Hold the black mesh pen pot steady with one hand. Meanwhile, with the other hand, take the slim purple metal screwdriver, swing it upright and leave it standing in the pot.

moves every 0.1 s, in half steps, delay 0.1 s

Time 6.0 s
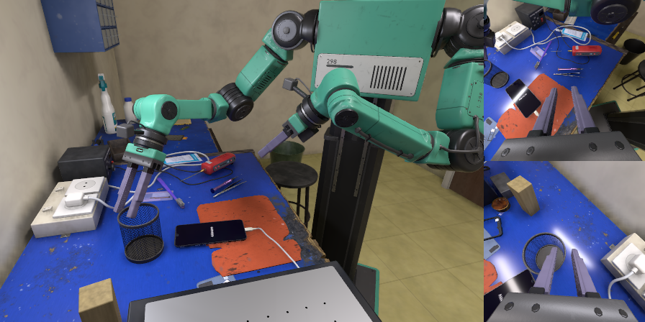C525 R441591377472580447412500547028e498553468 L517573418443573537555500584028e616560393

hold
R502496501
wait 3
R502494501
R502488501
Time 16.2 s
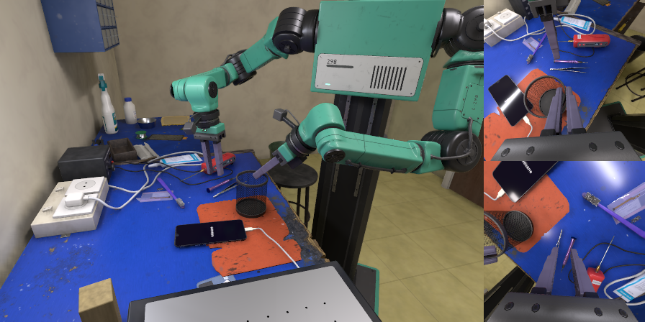C525 R484598435511599499415510552025e502534504 L513591421443573538555500583006e617562398

R488528505524518497500
R490526505521516500500
R494526506516512501500
R500526506508508501500
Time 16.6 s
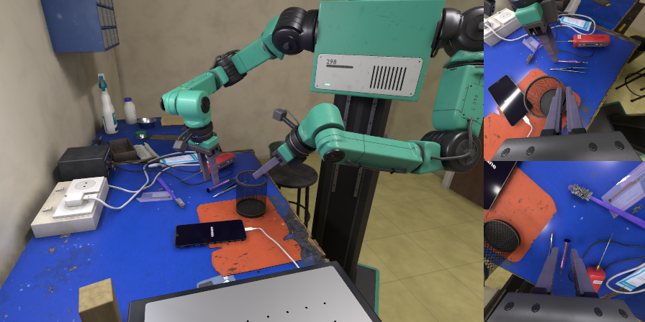C525 R481605436513598514423502564025e494533496 L512591421443573538555499583006e617562398

R505524504
R507522504500500500500
R505518504
R504512501
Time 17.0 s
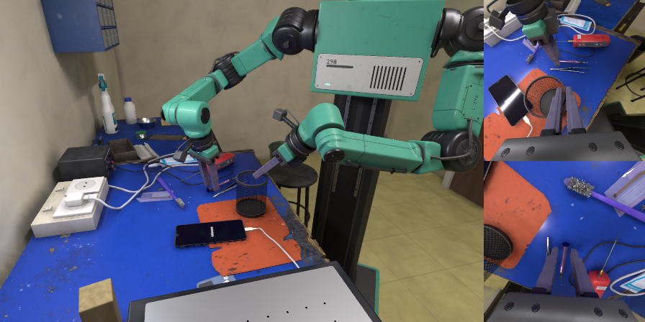C525 R481611437514598517424500565025e493535494 L513591421443573538555500583006e617562398

R502504501
hold
hold
R504500501500500500475
hold
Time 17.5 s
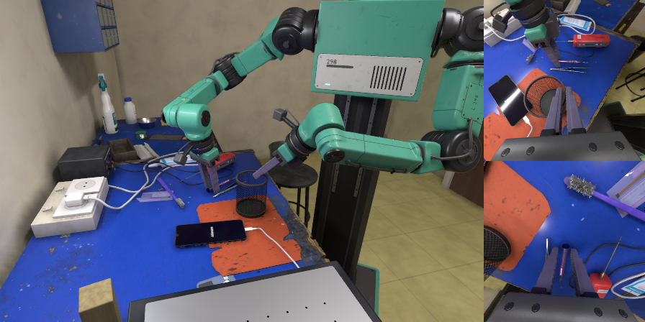C525 R481612437514598516424500565025e493535494 L513591421443573538555500583006e617562398

R502498501
hold
hold
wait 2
R501494503
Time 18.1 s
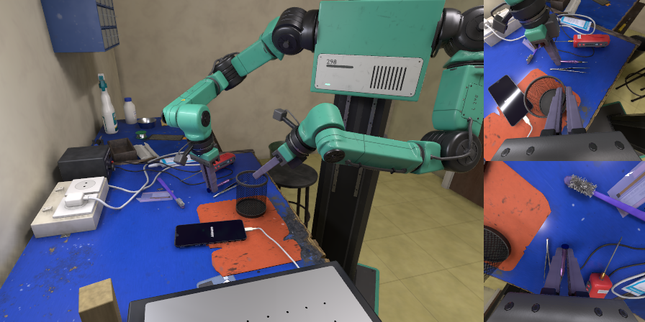C525 R481612437514598516424500565009e493535494 L513591421443573538555500583006e617562398

R501488503
R504478501498500499500
R505468497496498501500
R503462497489492501500
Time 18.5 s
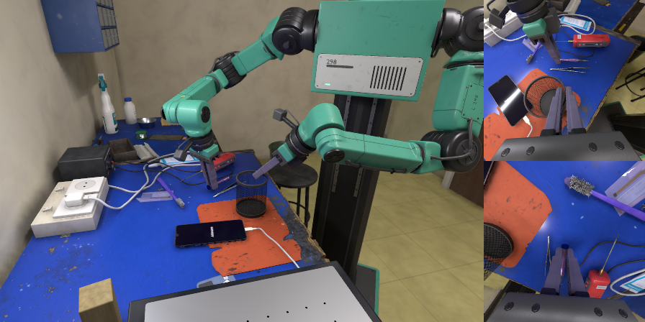C525 R482609437514598515424501565009e493534495 L513591421443573538555500583006e617562398

R506456496481488500500
R508456494477484501500
R509458492472482501500
R509458490470482503500
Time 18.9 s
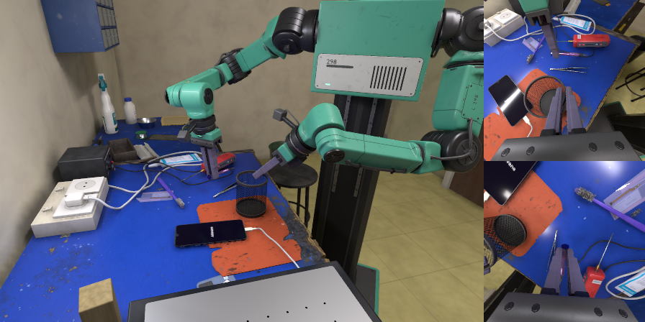C525 R483600435513599501418510556009e497532501 L513591421443573538555500583006e617562398

R509456492470482503500e558518529
R509456492470480503500e563528520
R509458490470480503500e558524517
R509458490470480503500e554528507
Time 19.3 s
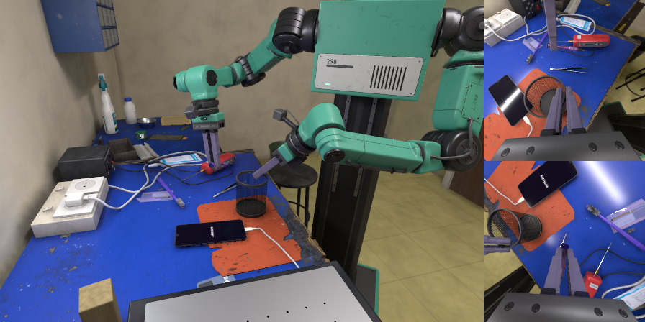C525 R484590433512597479410520540009e510536508 L513591421443573538555500583006e617562398

R511456491468480500500e552528502
R511456491468480500500e544518502
R511456491470480501500
R511454493470480503500
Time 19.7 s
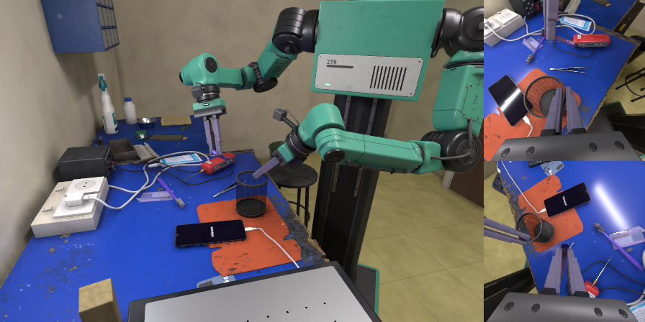C525 R486581431516590459405526520009e521541510 L513591421443573538555500583006e617562398

R511454493468480502500
R513454492468480500500
R513454492470480501500
R513454494470482503500
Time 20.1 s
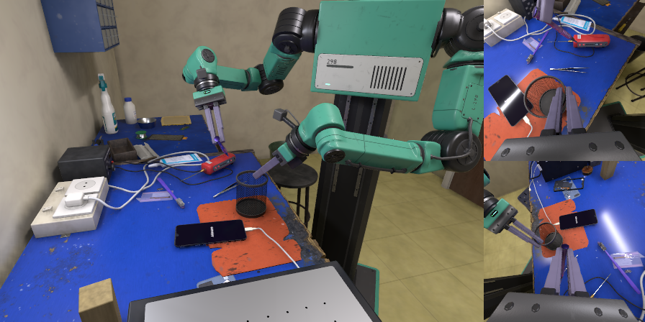C525 R488570429522578441404527499009e527543510 L513591421443573538555500583006e617562398

R513454494468482502500
R518458489468480500500
R522464484470480501500
R528474478470480503500
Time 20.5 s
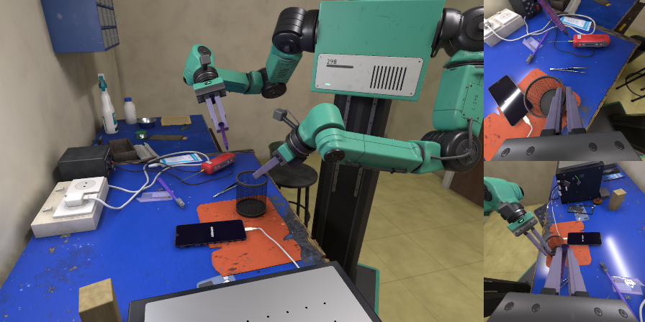C525 R491561427531562428405523479009e530545508 L513591421443573538555500583006e617562398

R537484470468480502500e513514487
R543490466468480500500
R546494462468480500500
R544494462470482503500
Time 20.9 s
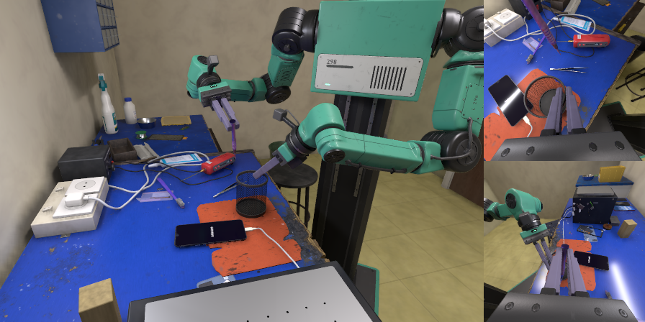C525 R499558420542544421410514460009e532549505 L513591421443573538555500583006e617562398

R543494464472482503500
R540496469474484502500
R531498476479486500500
R521498486487492500500
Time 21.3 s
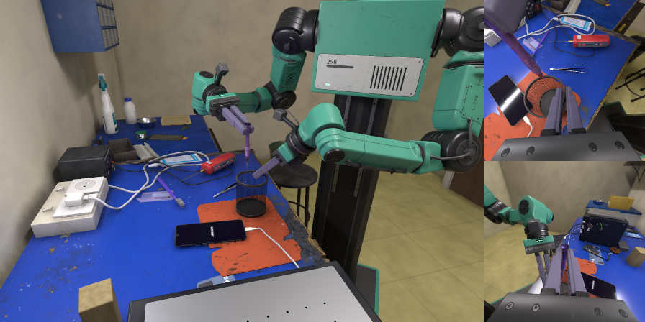C525 R507557412552528419416503446009e536554499 L513591421443573538555500583006e617562398

R513498494493496502500
R507498498
hold
hold
R502504501
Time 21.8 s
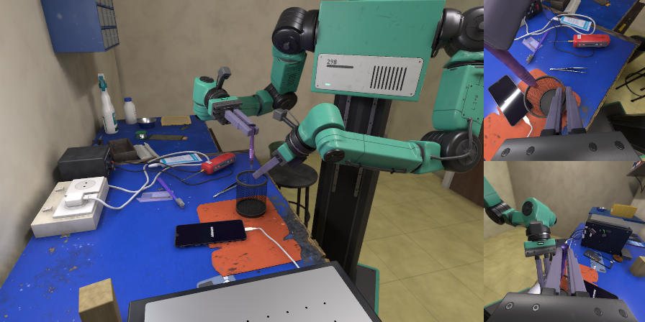C525 R509557411555524420417500444009e536555497 L513591421443573538555500583006e617562398

R502514501502500501500
R503532499504500501500
R503548497506500502500
R504558495506500502500
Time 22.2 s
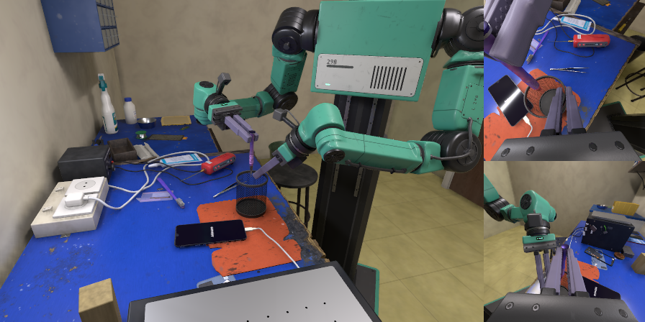C525 R509563410555526420417501444009e537555497 L513591421443573538555500583006e617562398

R504564495506500502500
R503560497508500502500
R503552497507500504500
R504542495505500504500
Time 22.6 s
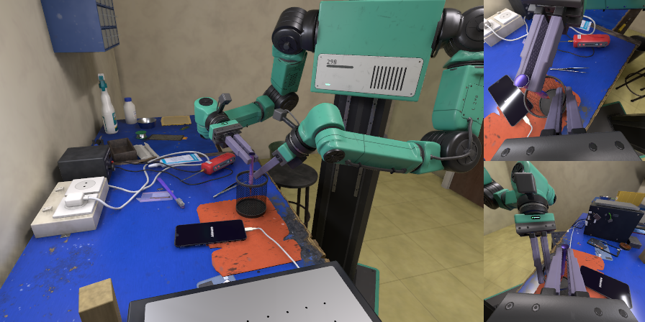C525 R510576409555530422418502443009e537556496 L513591421443573538555499583006e617562398

R503532497506500502500
R503524497506500502500
R503518497
R503512499503502503500
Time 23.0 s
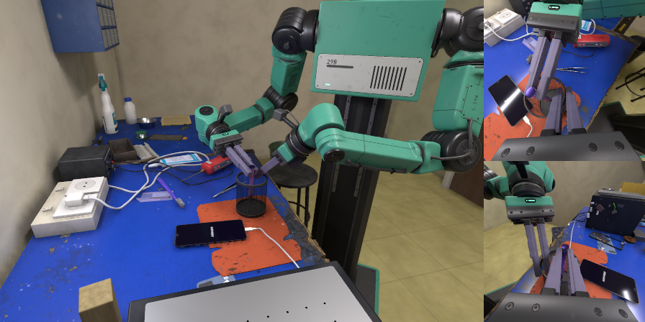C525 R510583408554533423418503443009e536557495 L513591421443573538555499583006e617562398

R504506501502502501510
R504502501500500500508
hold
hold
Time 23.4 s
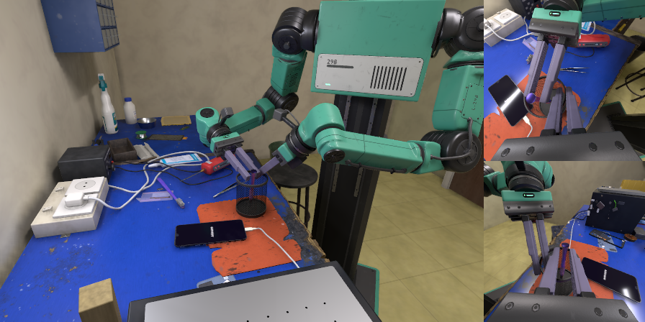C525 R510585408554534423417503444017e537557495 L513591421443573538555500583006e617562398

hold
hold
R501494503
R498492508
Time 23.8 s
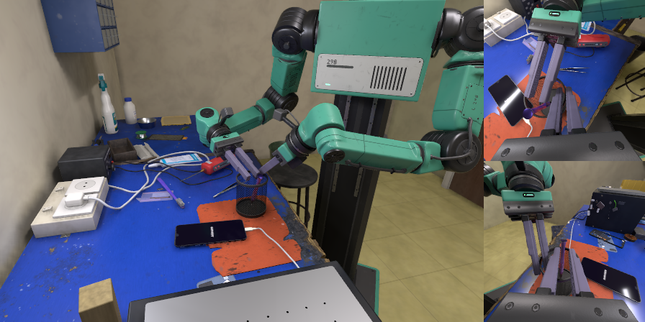C525 R510585408554534423417503444017e537557495 L513591421443573538555500583006e617562398

R493486515
R487480521502500501500e498496506
R484476522505502504500
R484476518509504505500
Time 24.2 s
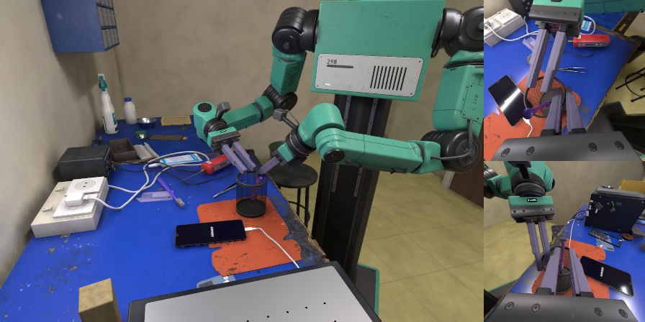C525 R507582411553536423417503444017e536556496 L513591421443573538555500583006e617562398

R486480510515508507500
R489486503520510511503
R490488497523512514500
R492490493525514514504
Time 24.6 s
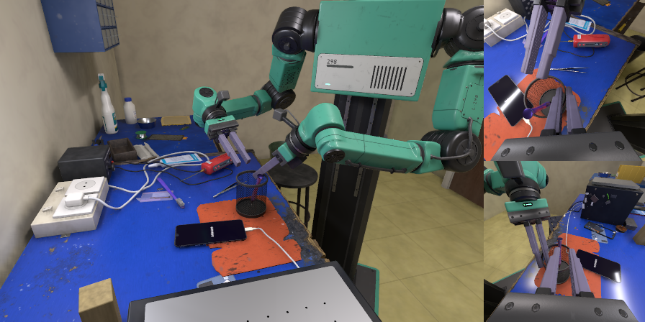C525 R504578413545549425413504450018e535554499 L513591421443573538555500583006e617562398

R492492491525514514500
R492492493525514514500
R494492494525514514500
R494492494525514514503
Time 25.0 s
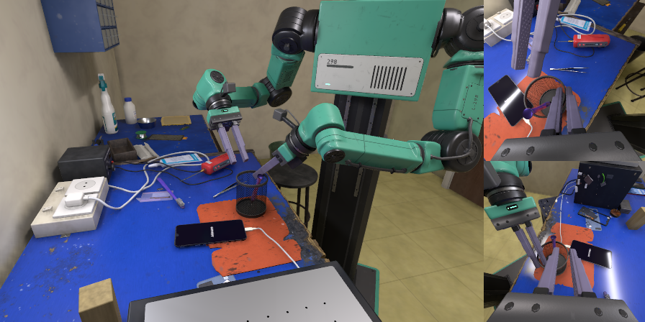C525 R501577411531567433408503461021e532551502 L513591421443573538555500583006e617562398

R494492494522512511500
R495492496516510509500
R498494499511506506500
R500496500505502504500
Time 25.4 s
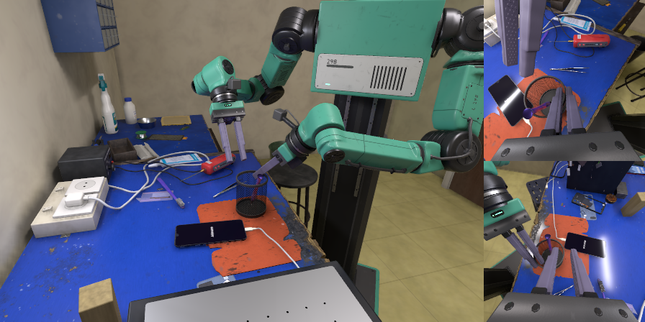C525 R500575410519579442405500469024e526550503 L513591421443573538555499583006e617562398

hold
R504498501502500501500
hold
hold
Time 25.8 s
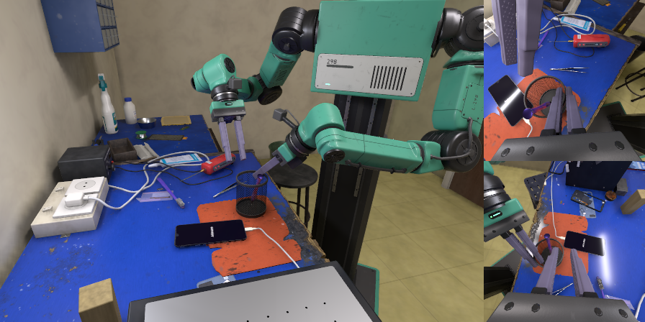C525 R500575410518580443405500470024e524549503 L513591421443573538555500583006e617562398

R503502499 L502498501500500500510
R503510497
R506522496498500499500
R506532494
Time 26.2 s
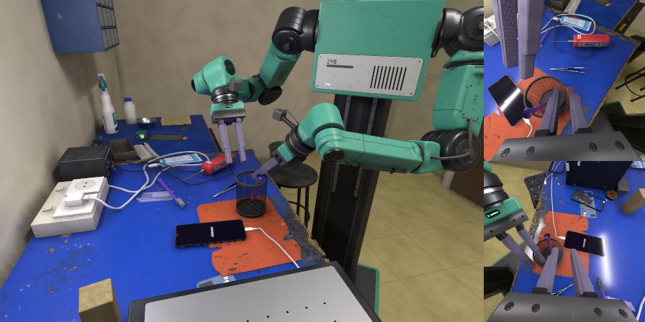C525 R500577409518580443405500469024e524550502 L512591421444573538555499583016e617562398

R507534492 L504496501
R504534493e516508495 L504490499
R503530497e516508495 L508478496
R503526499499500502500 L513464494499500502503
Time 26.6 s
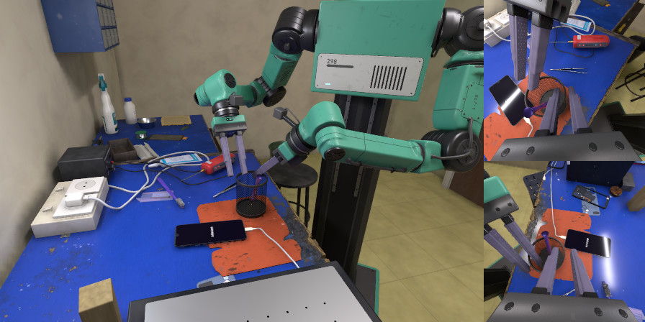C525 R500585408519580443405501470024e527551502 L513589420444573538555499583016e617562398

R504522499 L518450491
R503520499 L521438488500500500515
R502514501 L526430485
R502506501500500500476 L529428482500500500509e498492480
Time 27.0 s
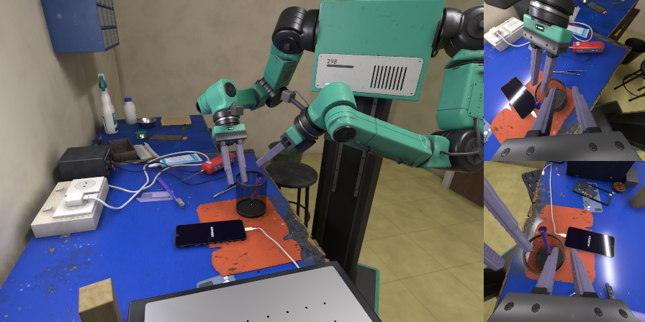C525 R501590407518580443405500469024e529551501 L517577418443573538555500584031e618561394

L528436484
L525446487
L517464493
L509480497
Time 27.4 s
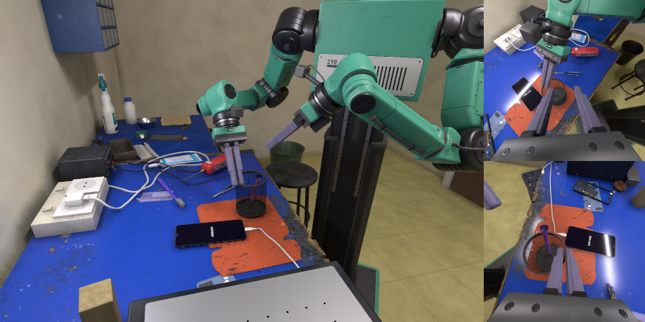C525 R501591407518580443405500469006e529552501 L522564414443573537555500584040e618559390

hold
R502496501
R502494501
R502490501 L502498501
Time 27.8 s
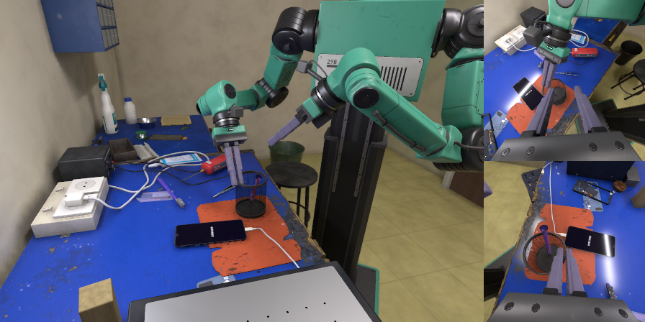C525 R500591407518580443405500469006e529552501 L522563414443573538555500584040e617558389

R500482500
R497474497500504500500
R482470490500508500500
R466472483498514499500
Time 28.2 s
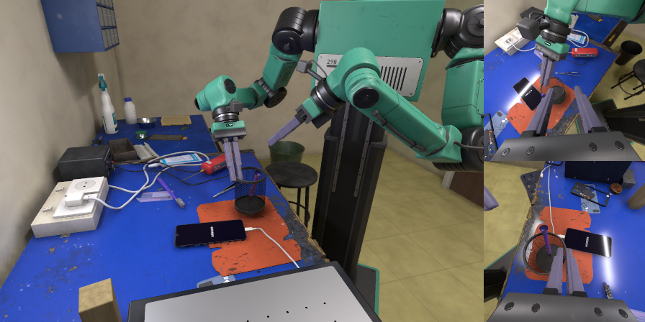C525 R499587407517580443404500471006e528551501 L522563414443573538555500584040e617558389

R448480473498520499500
R433488466500526500500
R423494460500532500500
R416498456499534502500e464518450
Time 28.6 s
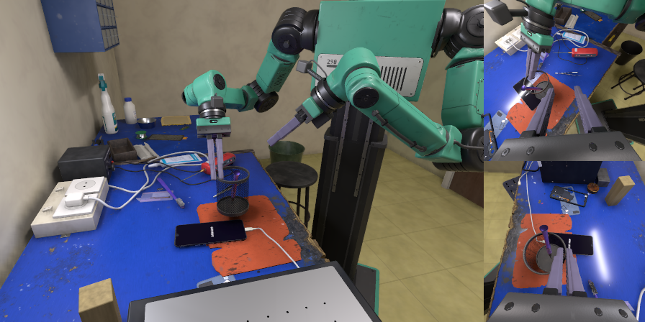C525 R484584398506580440400501491006e518555493 L522563414443573538555500584040e617558389

R413498457499534502500e465516447
R415496458500536500500e463510446
R415496458499536502500
R415498458499534502500
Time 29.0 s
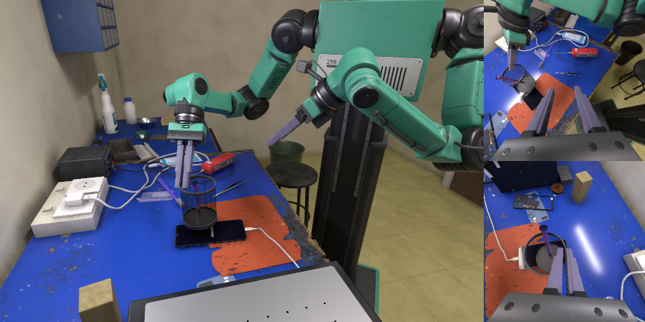C525 R466584390492580441401501514006e511557484 L522563414443573538555500584040e617558389

R415498458499534502500
R420500461499532502500
R433504468497528501500
R447510474497522501500e490500455
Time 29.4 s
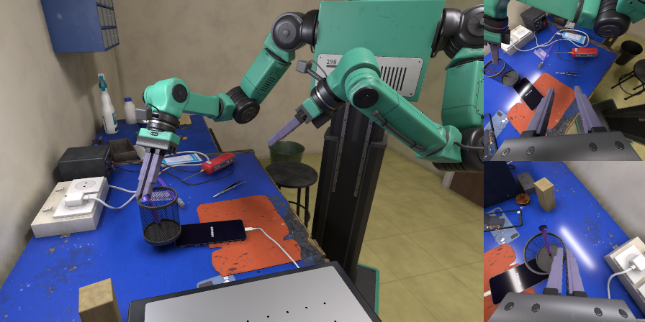C525 R448584380477580445407500538006e503556472 L522563414443573538555500584040e617558389

R467518485500514500500
R483522493500508500500
R494522498
R500518500499502502500
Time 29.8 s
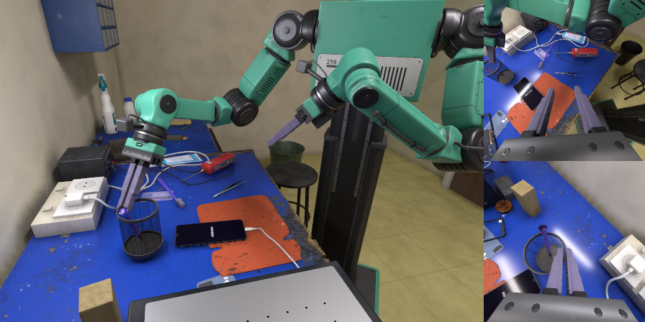C525 R441589377472580447412500547006e502556465 L522563414443573538555500584040e617558389

R504512501
R504504501500500500513
R504502501
hold
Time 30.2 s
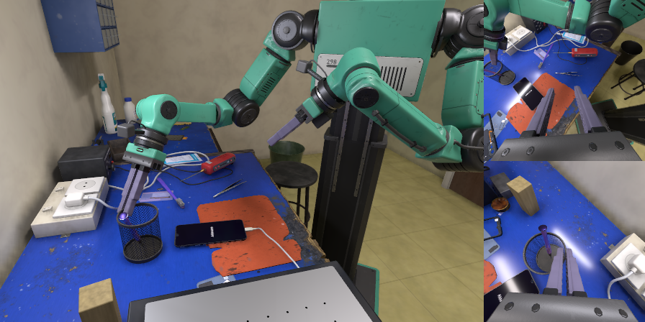C525 R441592377471580447412500547012e502557465 L522563414443573538555500584040e617558389

hold
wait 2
R504492501
R503486503
R504476506
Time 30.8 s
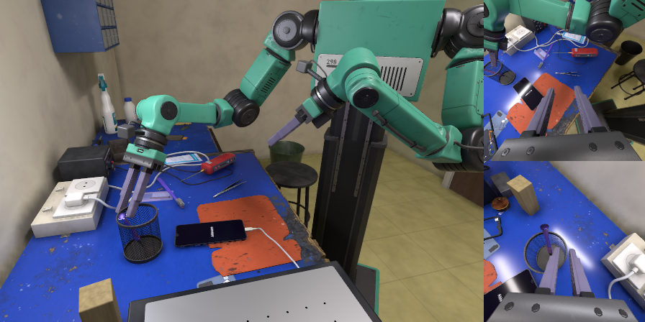C525 R441591377472580447412500547019e502557465 L522563414443573538555500584040e617558389

R508462509500500500503
R510448514
R513436519500500500513e491492508
R515426524e491492510
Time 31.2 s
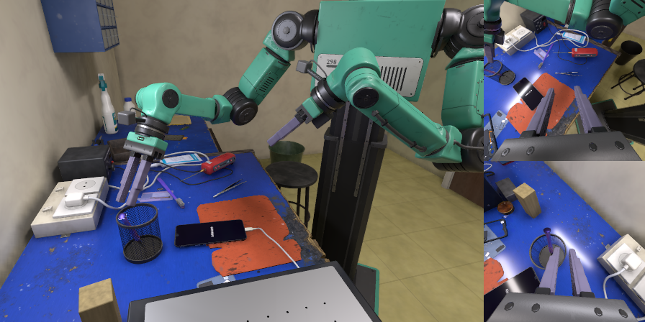C525 R442584379471580447412500547019e501556467 L522563414443573538555500584040e617558389

R517424526500500500522e486488510
R515432526e485488508
R512442521
R508460513
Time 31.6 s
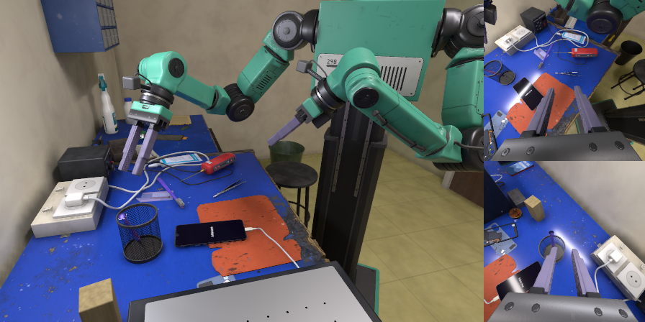C525 R445567385471580447412500547041e498553470 L522563414443573538555500584040e617558389

R506478506
R503490503
hold
hold
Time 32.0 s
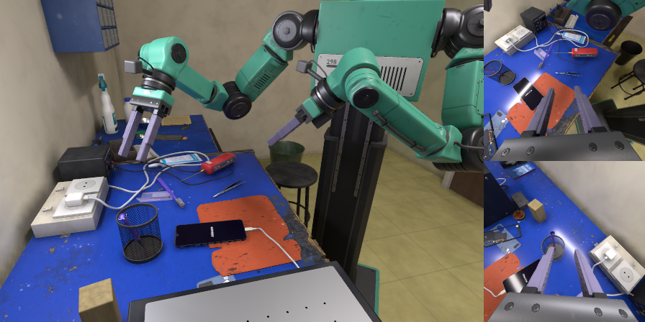C525 R446563386471580447412500547041e497552470 L522563414443573538555500584040e617558389

hold
hold
hold
hold
